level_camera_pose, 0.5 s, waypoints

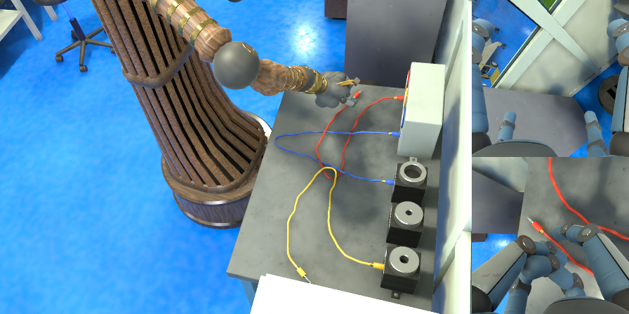R 217 1206 1111, 59 74 33, -63 67 -38, 0, tips 0 19 150, 17 0 179, 0 -24 109, -17 0 179. L 361 883 1552, 77 56 -30, -37 1 -93, 195, tips 0 110 179, 110 0 179, 0 -110 179, -110 0 179. Camera 1282, -12 80 59, 99 15 0
R554801528559574533437567462000t500500500i500500500m500500500r500500500 L590721638577556470463501407195t500500500i500500500m500500500r500500500

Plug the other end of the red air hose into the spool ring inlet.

R547805527547577544444564448000t500505494m500498504r500501500
